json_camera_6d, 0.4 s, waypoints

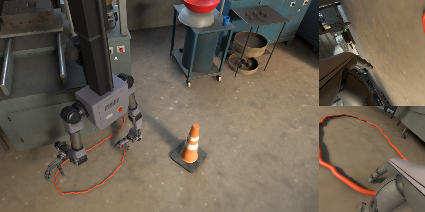R -329 414 2330, 2 86 51, -100 4 -4, 83, tips 19 18 124, 24 83 128, 5 150 106, -20 141 101, -44 120 87. L -794 544 1881, 24 90 -37, 97 -23 8, 96, tips 15 12 123, 26 -105 124, 5 -106 125, -16 -106 122, -40 -102 103. Base. Camera 2003, 4 -69 -72
{"right": {"position": [-0.329, 0.414, 2.330], "rotation": [0.058, 0.509, -0.859, -0.998, 0.044, -0.041], "gripper": 0.083, "thumb": [0.019, 0.018, 0.124], "index": [0.024, 0.083, 0.128], "middle": [0.005, 0.150, 0.106], "ring": [-0.020, 0.141, 0.101], "little": [-0.044, 0.120, 0.087]}, "left": {"position": [-0.794, 0.544, 1.881], "rotation": [0.018, 0.381, 0.924, 0.970, -0.231, 0.076], "gripper": 0.096, "thumb": [0.015, 0.012, 0.123], "index": [0.026, -0.105, 0.124], "middle": [0.005, -0.106, 0.125], "ring": [-0.016, -0.106, 0.122], "little": [-0.040, -0.102, 0.103]}, "base": [0.000, 0.000, 0.000]}

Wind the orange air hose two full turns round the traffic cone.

{"right": {"position": [-0.327, 0.415, 2.331], "rotation": [0.056, 0.510, -0.859, -0.998, 0.052, -0.034], "gripper": 0.068, "thumb": [0.019, 0.040, 0.123], "index": [0.025, 0.088, 0.127], "middle": [0.005, 0.149, 0.106], "ring": [-0.020, 0.142, 0.101], "little": [-0.044, 0.120, 0.087]}, "left": {"position": [-0.793, 0.544, 1.882], "rotation": [0.019, 0.381, 0.924, 0.970, -0.231, 0.076], "gripper": 0.096, "thumb": [0.015, 0.012, 0.123], "index": [0.026, -0.105, 0.124], "middle": [0.005, -0.106, 0.125], "ring": [-0.016, -0.106, 0.122], "little": [-0.040, -0.102, 0.103]}, "base": [0.000, 0.000, 0.000]}
